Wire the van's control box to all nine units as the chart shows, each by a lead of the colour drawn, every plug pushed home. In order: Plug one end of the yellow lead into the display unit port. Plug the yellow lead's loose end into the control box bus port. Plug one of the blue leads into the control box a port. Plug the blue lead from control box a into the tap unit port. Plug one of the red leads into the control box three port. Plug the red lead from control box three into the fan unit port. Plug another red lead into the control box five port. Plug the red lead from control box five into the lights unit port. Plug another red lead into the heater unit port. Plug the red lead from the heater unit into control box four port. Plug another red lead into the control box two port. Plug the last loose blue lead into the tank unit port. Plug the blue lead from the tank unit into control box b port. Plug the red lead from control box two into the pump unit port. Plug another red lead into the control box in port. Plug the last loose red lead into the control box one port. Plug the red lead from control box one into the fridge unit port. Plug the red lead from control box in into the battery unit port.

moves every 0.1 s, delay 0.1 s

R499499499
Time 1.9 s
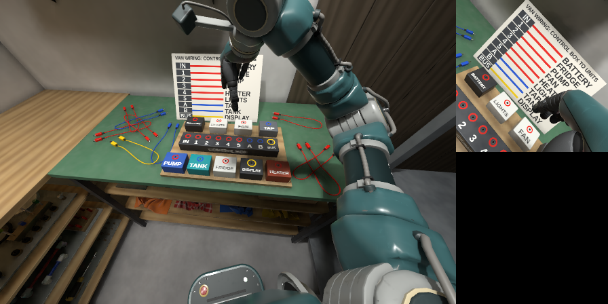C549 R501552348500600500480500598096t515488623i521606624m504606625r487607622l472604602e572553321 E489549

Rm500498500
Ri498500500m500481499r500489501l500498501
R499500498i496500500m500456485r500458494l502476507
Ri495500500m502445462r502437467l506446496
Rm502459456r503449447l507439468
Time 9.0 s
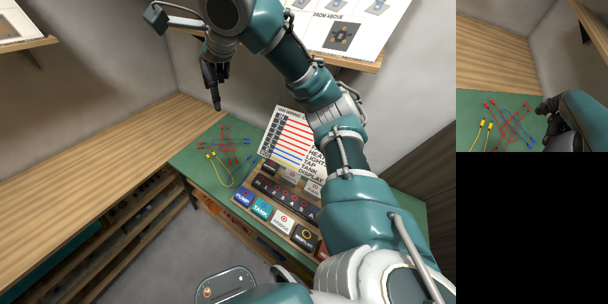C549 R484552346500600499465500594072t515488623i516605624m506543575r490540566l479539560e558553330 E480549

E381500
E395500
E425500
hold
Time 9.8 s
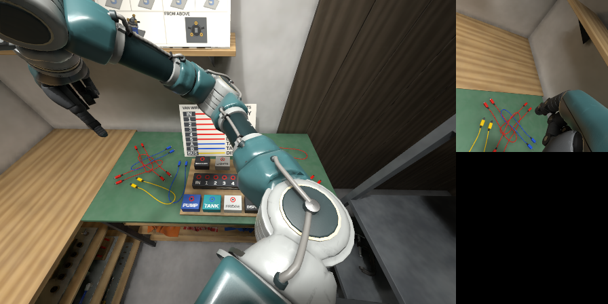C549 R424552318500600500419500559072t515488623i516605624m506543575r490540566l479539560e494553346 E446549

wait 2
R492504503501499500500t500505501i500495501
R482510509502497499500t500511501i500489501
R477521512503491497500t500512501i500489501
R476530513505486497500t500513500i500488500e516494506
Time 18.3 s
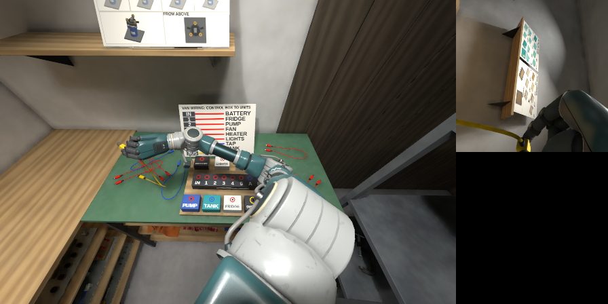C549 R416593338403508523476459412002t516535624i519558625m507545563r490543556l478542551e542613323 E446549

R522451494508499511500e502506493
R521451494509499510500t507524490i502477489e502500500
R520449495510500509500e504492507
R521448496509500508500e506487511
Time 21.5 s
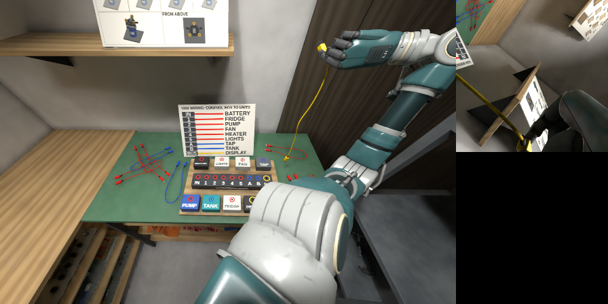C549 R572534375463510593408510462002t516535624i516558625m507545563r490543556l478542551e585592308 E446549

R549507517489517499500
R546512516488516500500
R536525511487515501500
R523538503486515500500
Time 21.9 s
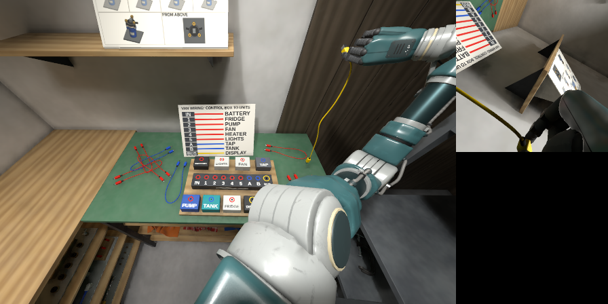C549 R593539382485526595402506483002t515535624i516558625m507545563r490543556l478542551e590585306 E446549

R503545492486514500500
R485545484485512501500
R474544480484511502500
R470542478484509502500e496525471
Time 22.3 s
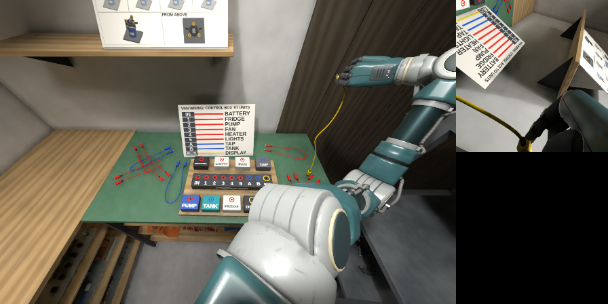C549 R594559377503546589400503502002t515535624i516558625m507545563r490543556l478542551e590594297 E446549

R469539478483507502500
R469537477481506502500
R470535478481504503500e506503472
R470533478481503503500e508498473
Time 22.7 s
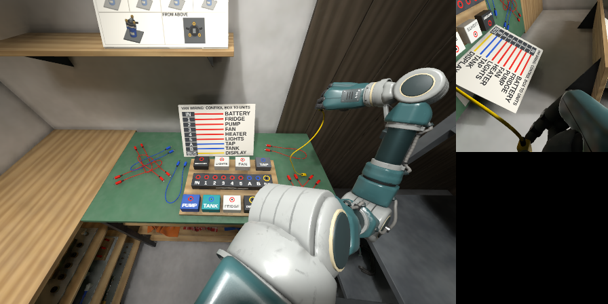C549 R581577367511568573401502513002t515535624i516558625m507545563r490543556l478542551e588604285 E446549

R471530478481502503500e504499482
R471529479481501503500
R471528480480500503500t503523491
R472526480480499503500
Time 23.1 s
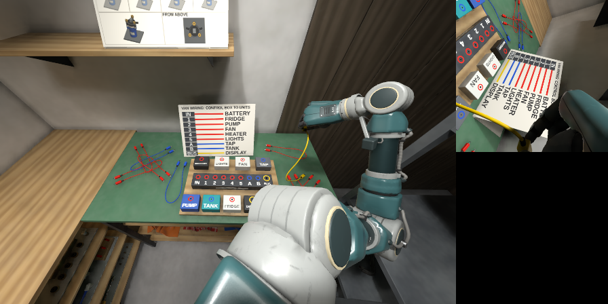C549 R569591357509586550401502515002t515535624i516558625m507545563r490543556l478542551e590604276 E446549

R472525480481499503500
R472524479481499503500
R472523480481499503500
R473523480480499502500
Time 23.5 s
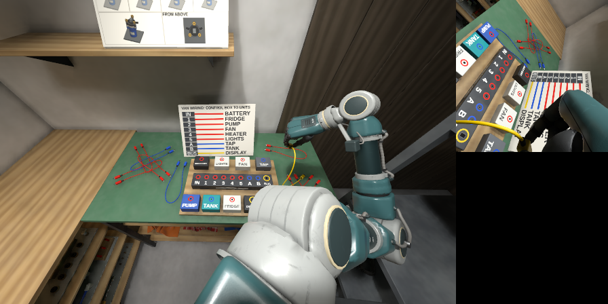C549 R557603347505597523401502514002t515535624i516558625m507545563r490543556l478542551e590604274 E446549

R473523481481499502500
R473523481481499503500
R473525481481499503500
R474527481481499503500
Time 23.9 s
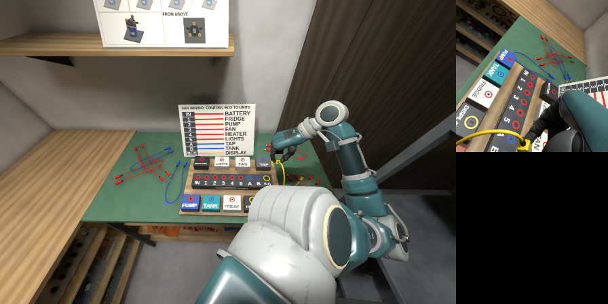C549 R546613338501600494401502512002t515535624i516558625m507545563r490543556l478542551e590604274 E446549

R474530482481498502500
R475533483481498502500e505493504
R478538485481498502500e505492506
R481543487481498502500
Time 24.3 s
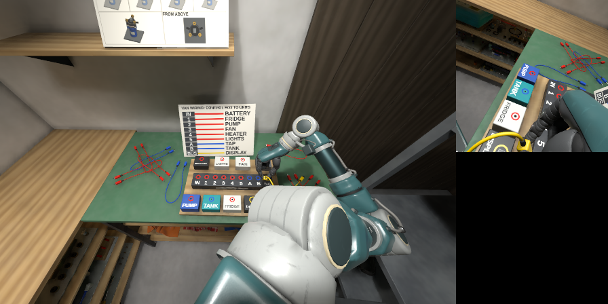C549 R535627329499594465400502508002t515535624i516558625m507545563r490543556l478542551e590604275 E446549

R484548491482498502500
R488550493483499501500
R493541496487499500500
R496528499491499500500
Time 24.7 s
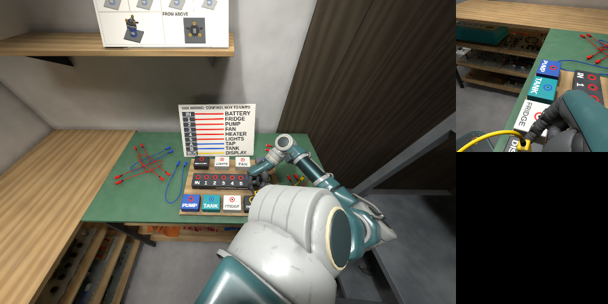C549 R529648324498581441400501505002t515535624i516558625m507545563r490543556l478542551e587607279 E446549

R498514499
R499504499
hold
hold
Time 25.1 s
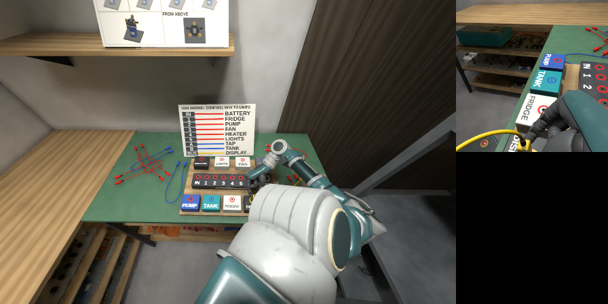C549 R529653324498577436400502504002t515535624i516558625m507545563r490543556l478542551e585609282 E446549

hold
hold
R498501500
hold
hold
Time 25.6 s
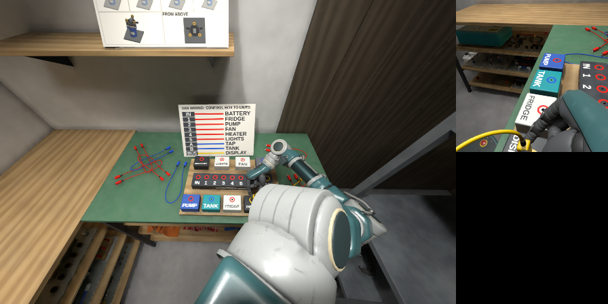C549 R528653324498577437400501504002t515535624i516558625m507545563r490543556l478542551e585609282 E446549

hold
R500500502498500501500
R501501503497499501500
R501502502498499501500
R499503501
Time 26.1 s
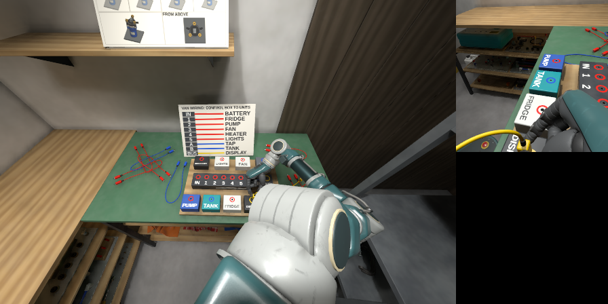C549 R529653325498576435400501504002t515535624i516558625m507545563r490543556l478542551e584609284 E446549

R499503500
R499503499
R499503499t504523490
hold
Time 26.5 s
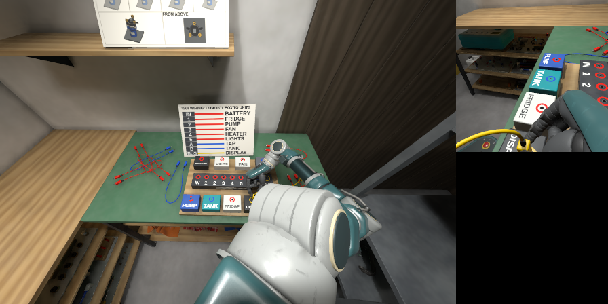C549 R529655325498575434400500504002t515535624i516558625m507545563r490543556l478542551e584609284 E446549

hold
hold
R499499499500499500500
R499500499500498501500
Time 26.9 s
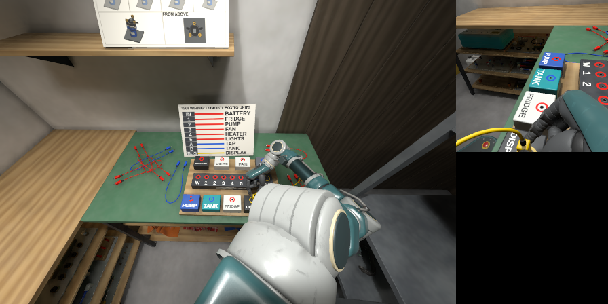C549 R529655325498576434400500504002t516535624i516558625m507545563r490543556l478542551e584610284 E446549

R499501499
R500502499500499500500
R500502499
hold
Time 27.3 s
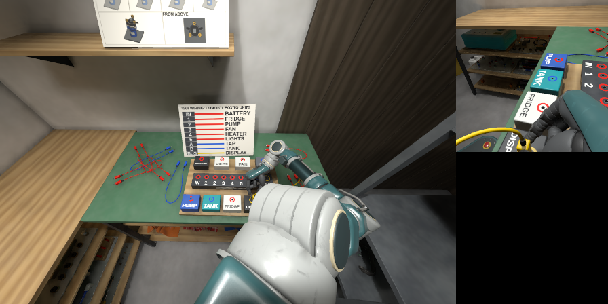C549 R529656325498575434400499501002t516535624i516558625m507545563r490543556l478542551e583610285 E446549

hold
hold
R500501498503500502500t504530487i506470484
R501502497506501503500t504531486i507468483
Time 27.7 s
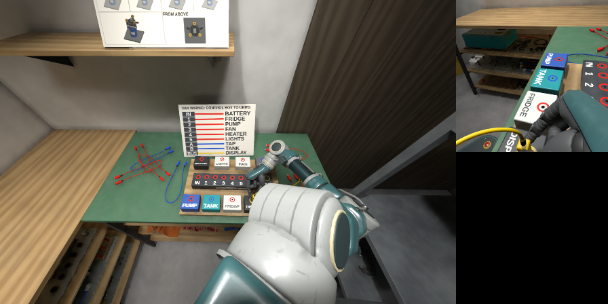C549 R529656325499575434400499501002t516535623i516558625m507545563r490543556l478542551e583610285 E446549

R501503497504501502500
R500503498t504532485
R500504499
R500504499
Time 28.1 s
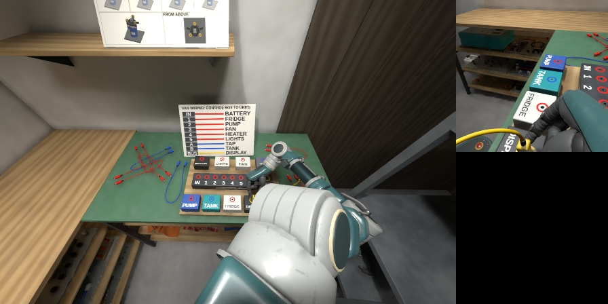C549 R529657325495579438400496502002t516535624i516558625m507545563r490543556l478542551e584610282 E446549

R500504499
R500505498
R500505498
R500506498
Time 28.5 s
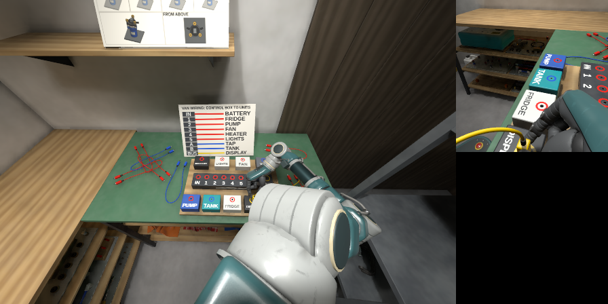C549 R529658325495579438400496502002t516535624i516558625m507545563r490543556l478542551e584611282 E446549

R501506498
R501507498
R501507498
R501507498
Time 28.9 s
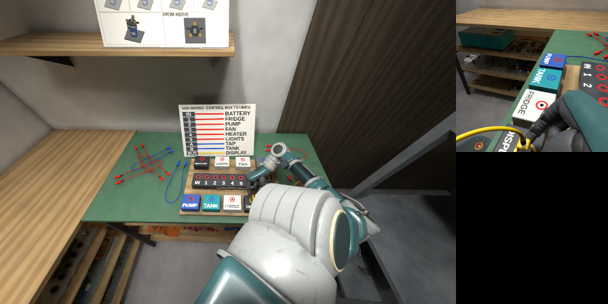C549 R529659325495579438400495502002t517535624i516558625m507545563r490543556l478542551e583611283 E446549

hold
hold
R500502498t502524490i505475488
R500499498t500508497i501491497
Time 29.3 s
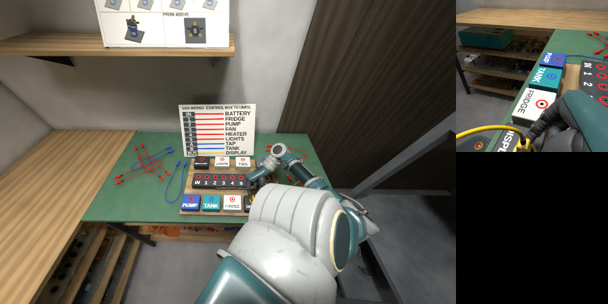C549 R529659325495578438400495502002t517535624i516558625m507545563r490543556l478542551e583611283 E446549

Rt500499500i500501500
R500498499i500501500
R501492504t501498500i500501500
R501482509501500500500t501498500i500501500
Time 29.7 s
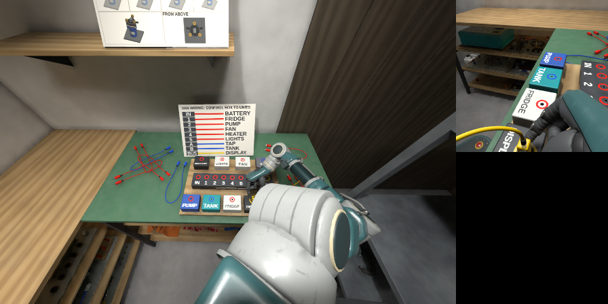C549 R529658325496579438400496502005t516533624i516561626m507545563r490543556l478542551e583611282 E446549

R501467512504502500500i500500499
R502456511507504500500t500498500m500500502r500499502l500499501
R502454507510507499500t499498500i500501500m500500504r500497503l500500503
R503458503513509498500t498499501m500499504r500498506l500499504
